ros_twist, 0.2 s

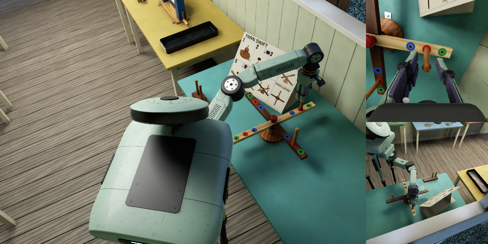R 659 -471 203, 0 0 -100, 73 -69 0, 36. Base. Camera -476 -281 1317, 61 24 -75, 22 -97 -14

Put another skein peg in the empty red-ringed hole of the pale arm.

twist: {linear: {x: 0.007, y: 0.047, z: 0.179}, angular: {x: 0.00, y: 0.00, z: 0.00}}
gripper: {position: 0.036}
cmd_vel: {linear: {x: 0.000, y: 0.000}, angular: {z: 0.00}}
